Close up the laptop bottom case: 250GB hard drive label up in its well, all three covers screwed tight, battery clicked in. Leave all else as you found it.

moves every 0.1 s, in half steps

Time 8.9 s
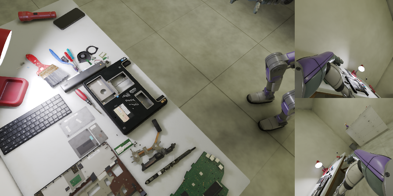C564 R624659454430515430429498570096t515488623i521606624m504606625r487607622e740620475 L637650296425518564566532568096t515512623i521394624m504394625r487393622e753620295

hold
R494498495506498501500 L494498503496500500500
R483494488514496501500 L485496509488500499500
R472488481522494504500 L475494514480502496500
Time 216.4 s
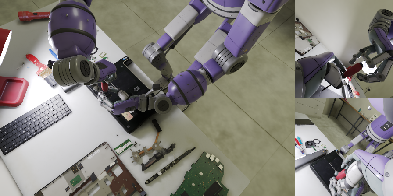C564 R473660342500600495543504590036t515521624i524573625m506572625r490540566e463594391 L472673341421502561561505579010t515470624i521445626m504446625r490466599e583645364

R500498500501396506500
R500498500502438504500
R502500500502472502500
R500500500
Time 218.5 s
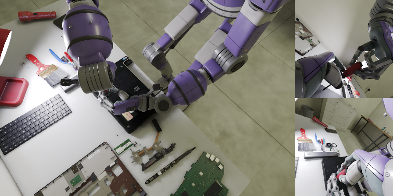C564 R474661341499600496506504600011t516534623i524558625m506561625r490541559e467591386 L472673341421502561561505579010t515470624i521445626m504446625r490465600e583645364

Rt503533484m499482491r500501497
Rt503532485i496486494m497482491 Lr501499501
R500506500500506498500t502528487i496489495m498483492r500501498 Lr501499500
R498508502500536498500t503527488m501484492 Lr501499500
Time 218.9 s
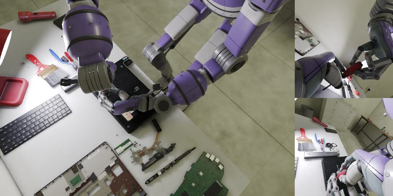C564 R474661341499600496508504600011t515534623i523557624m506562625r490542556e467591386 L472673341421502561561505579010t515470624i521445626m504446625r491466599e583645364

R493510505498568498500r500501499
R491512507498584496500e477514528
R493512505500588496500t507528488m498482492 Lr500500501
R496512504500590496500t510530486i498489496m497480491
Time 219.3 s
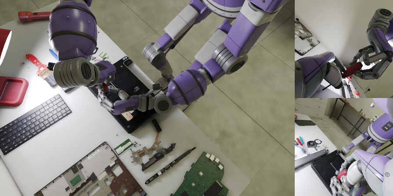C564 R473661342499600496558503581010t509534622i523555623m508564625r490543556e463593391 L472673342421502561561505579010t515470624i521445626m504446625r491465599e583645364

R500512504500584496500t512531485m497478490 Lr499501501
R500512504500552498500
Rt515531486i498492497 Lr499501500
R498512500500506500500t516529487i498494497m494479491 Lr499500499
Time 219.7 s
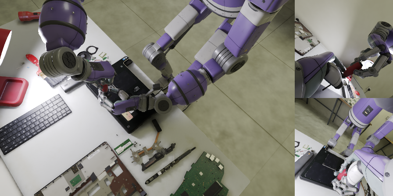C564 R473661343500600497585502553008t507535622i523553623m512563624r490543556e459596398 L472673341421502561561505579010t515470624i521445626m504446625r490466600e583645364

Rt517528488i498495498m494481492
R498512502500494502500t514520493i499497499m496485494 Lr501499499
R498508502500458504500t505507498i500499499m500495498
R496504500500428504500t499500500i500499500m502499500e527482454 Lr501498500
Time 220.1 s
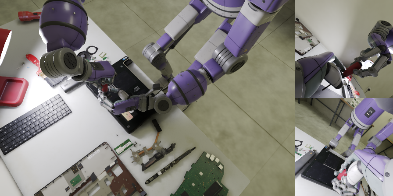C564 R473661343500600496578503562010t508534622i523554623m509564625r490543556e460596396 L472673342421502561561505579010t515470624i521445626m504446625r490465598e583645364

R496504498502442502500m501499500 Lr501499501
R498502500t508501502i500505502m498499500r500497510 Lr500500501
Rt510510499i500502501m496496499r500498509
Rt509518495i499497499m496492497r500499504 Lr499501500
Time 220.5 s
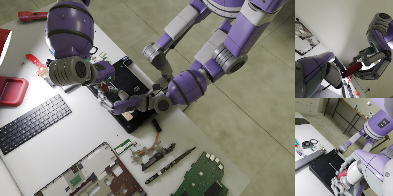C564 R472661343500600496560503580013t510532624i523556624m509565625r490540561e463594391 L472673342421502561561505579010t515470624i521445626m504446625r491465599e583645364

Rt503516495m498492497r500501498 Lr499501500
Rt498503499i500498499m501497499 Lr500501500
R500500500500498500500t496496500i500501500m501501500r500499499
Rt497495500m501502500r500499500
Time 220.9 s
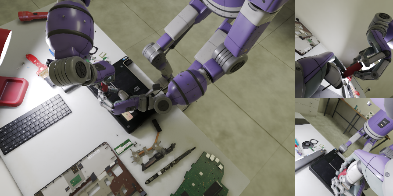C564 R472661343500600497560503580012t513533624i523556624m507566625r490541561e463594391 L472673342421502561561505579010t515470624i521445626m504446625r490466599e583645364

R500500500500498500500t498496500i500503500m501502500 Lr500499500
R500500500500498500500t499496500i500503500m502503500
R500500500500492502500t501493500i500510500m500506500r500500502
R502498500500468502500t502491501i500513501m499508500r500500503
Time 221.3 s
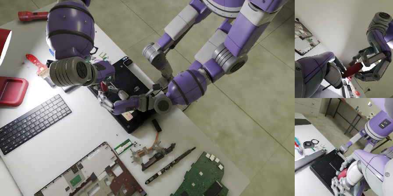C564 R472661343499600497557503582023t511528624i523561625m509570625r490540562e463594391 L472673342421502561561505579010t515470624i521445626m504446625r490465599e583645364

R504494500500440502500t503493501m498504500r500500504
R506494499500424502500m498500500
R504494498500422504500t502499500i500502500e508480483
R502496500502444504500
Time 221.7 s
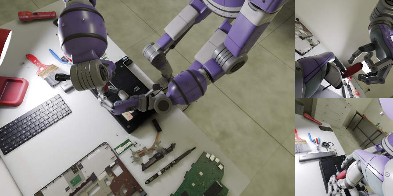C564 R473660343500600496518504598036t514521625i523572625m507573625r490540565e465591387 L472673341421502561561505579010t515470624i521445626m504446625r490465599e583645364

R502498500502470502500e501482492
R502500500500488500500
hold
hold
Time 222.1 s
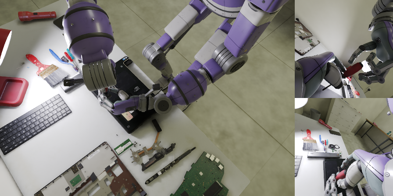C564 R473660343499600496496504600036t515521624i523572625m506573625r490540565e465589386 L472673341421502561561505579010t515470624i521445626m504446625r490465599e583645364

R498500500
Rt500503500i500498500m500498500
R502500496t500509500i500492500m500492500
R505500494500502500500t500512500i500488500m500488500
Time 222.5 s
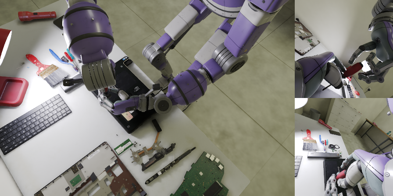C564 R473660342499600496497504600030t515524624i523570625m506570625r490540565e465589386 L472673342421502561561505579010t515470624i521445626m504446625r490465599e583645364

R507500493t500506500i500494500m500494500
R505500494t501511497i500495498m500495498r500500499
R502502496500502500500t502523491i499490496m500491495r500500497 Lr500501500
Rt504534484i498483493m499484492
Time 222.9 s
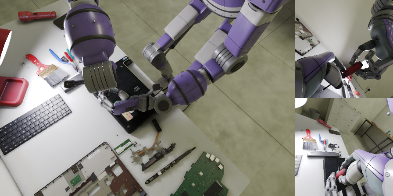C564 R474660341499600496498504600014t515533623i524563625m506563624r490540564e467589385 L472673341421502561561505579010t515470624i521445626m504446625r490465599e583645364

R500502500r500500497
R500502500t504531485i496481493m499484493r500500497
R500504500500502500500
Rr500500497
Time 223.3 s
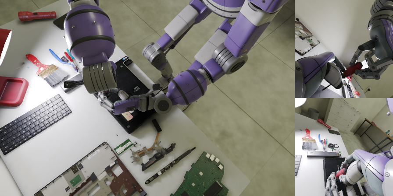C564 R474660341499600496499504600012t515535623i524563625m505561624r490540560e467589385 L472673342421502561561505579010t515470624i521445626m504446625r490466599e583645364

R500506500t504532484i497479492r500501497
Rt505536481i497477491m500483492
Rr500501498
Rr500501498
